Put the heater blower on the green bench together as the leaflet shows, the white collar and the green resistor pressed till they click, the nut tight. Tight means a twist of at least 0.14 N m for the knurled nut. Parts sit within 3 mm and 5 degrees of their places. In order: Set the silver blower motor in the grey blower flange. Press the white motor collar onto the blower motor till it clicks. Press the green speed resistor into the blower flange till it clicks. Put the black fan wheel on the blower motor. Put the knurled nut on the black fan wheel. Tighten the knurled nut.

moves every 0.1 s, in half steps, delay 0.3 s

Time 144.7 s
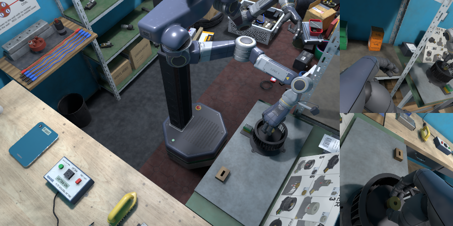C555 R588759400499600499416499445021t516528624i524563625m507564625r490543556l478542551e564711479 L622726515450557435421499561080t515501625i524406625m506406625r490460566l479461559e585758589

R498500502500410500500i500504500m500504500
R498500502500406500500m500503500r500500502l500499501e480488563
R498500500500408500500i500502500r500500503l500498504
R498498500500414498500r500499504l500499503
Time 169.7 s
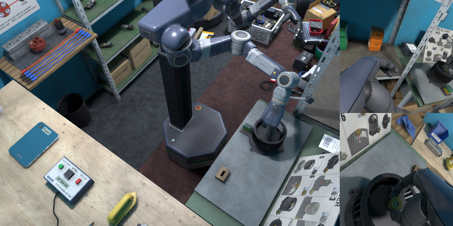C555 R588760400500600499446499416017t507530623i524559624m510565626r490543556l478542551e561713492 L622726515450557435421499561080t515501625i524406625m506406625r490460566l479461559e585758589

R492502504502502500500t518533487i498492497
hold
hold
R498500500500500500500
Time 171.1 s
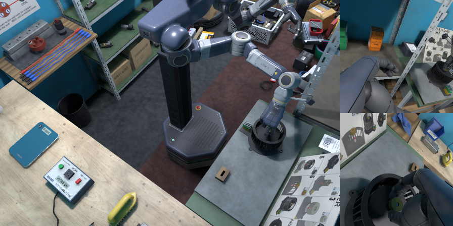C555 R588760400499600499443499418022t511526624i524560624m508567626r490543556l478542551e561714490 L622726515450557435421499561080t515501625i524406625m506406625r490460566l479461559e585758589

Rt503494500m498505499r500498506l501498505
Rt503497500i500506500r500499504l501499504
Rt501500500r500497504l501498504
Rt501501500m499500500r500499505l500500504
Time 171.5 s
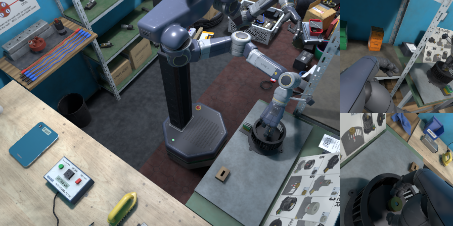C555 R587760401499600499443499418037t513520624i524571625m508573626r490542557l478541552e561714490 L622726515450557435421499561080t515501625i524406625m506406625r490460566l479461559e585758589

R496500502502502498500
Rl500500502
R496500502l500500501
Rr500500501
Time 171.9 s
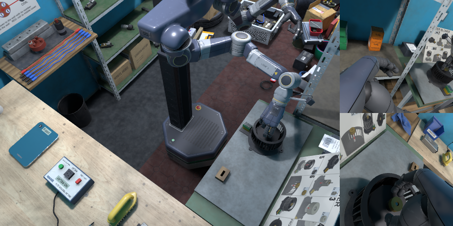C555 R588760401500600499443499418041t515519624i524574625m506575625r490540564l479539558e561714490 L622726515450557435421499561080t515501625i524406625m506406625r490460566l479461559e585758589

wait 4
R496498498
hold
hold
hold
R498492500t500493500i500507500m500507500
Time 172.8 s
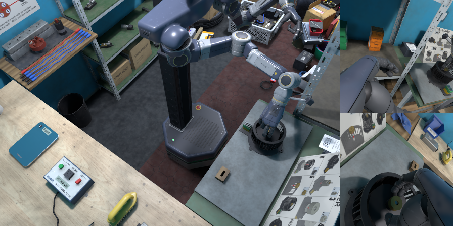C555 R587760401500600500442500419040t515519624i524574625m506575625r490540566l478539559e561713490 L622726515450557435421499561080t515501625i524406625m506406625r490460566l479461559e585758589

R498480500t500490500i500510500m500510500
R496466500m500508500
R492456500498498498500
R482452503496496492500e495478524
R468452507493494486500e488478542
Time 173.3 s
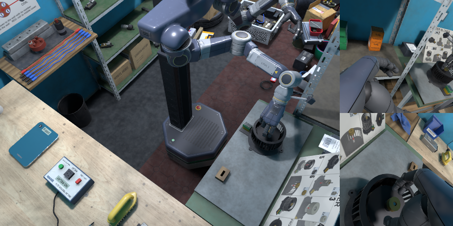C555 R588757401500600500442500418055t515512624i524582625m506582625r490540566l478539559e561713490 L622726515450557435421499561080t515501625i524406625m506406625r490460566l479461559e585758589

R453456512489490480500
R443462516487488473500
R435468517485488471500
R431472517485488471500e463494565
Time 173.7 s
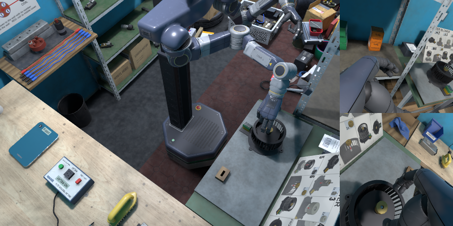C555 R583747402508600496445501416059t515509624i524584625m506584625r490540566l478539559e560708495 L622726515450557435421499561080t515501625i524406625m506406625r490460566l479461559e585758589

R429476515485486471500e464486559
R429480515485488471500e464488555
R429484515485488471500e466490547
R435488515485490473500e469494535
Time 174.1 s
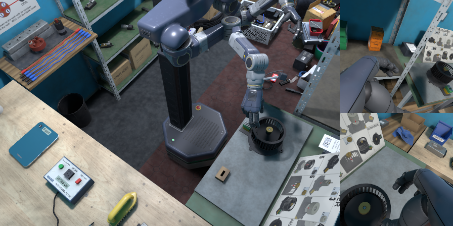C555 R571740406530594487455502411060t515509624i524584625m506584625r490540566l478539559e553707510 L622726515450557435421499561080t515501625i524406625m506406625r490460566l479461559e585758589

R450492510489492482500
R466496507492494488500
R482498503
hold
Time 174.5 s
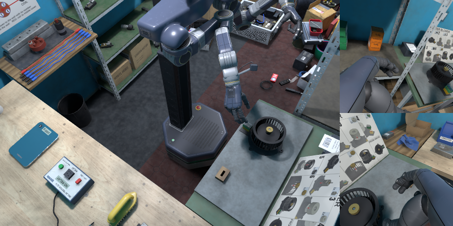C555 R558737409550584480463500407060t515509624i524584625m506584625r490540566l478539559e546704520 L622726515450557435421499561080t515501625i524406625m506406625r490460566l479461559e585758589

hold
hold
hold
hold
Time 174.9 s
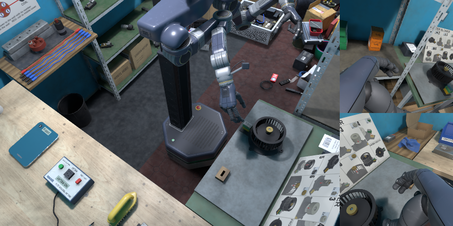C555 R555736409553582479465500406060t515509624i524584625m506584625r490540566l478539559e544705521 L622726515450557435421499561080t515501625i524406625m506406625r490460566l479461559e584758589

hold
hold
hold
hold
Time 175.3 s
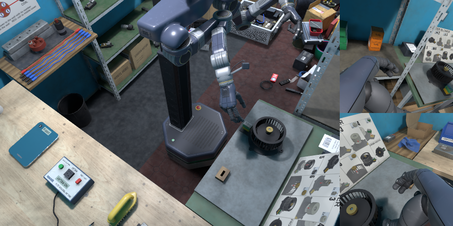C555 R555736409553582480465500406060t515509624i524584625m506584625r490540566l478539559e544705521 L622726515450557435421499561080t515501625i524406625m506406625r490460566l479461559e584758589

hold
hold
hold
hold
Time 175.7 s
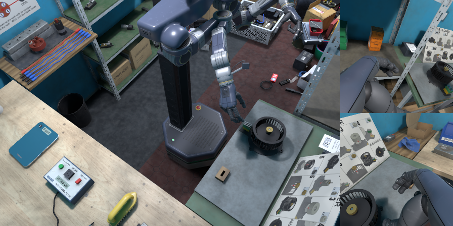C555 R555736409553582480465500406060t515509624i524584625m506584625r490540566l478539559e544705521 L622726515450557435421499561080t515501625i524406625m506406625r490460566l479461559e584758589

done
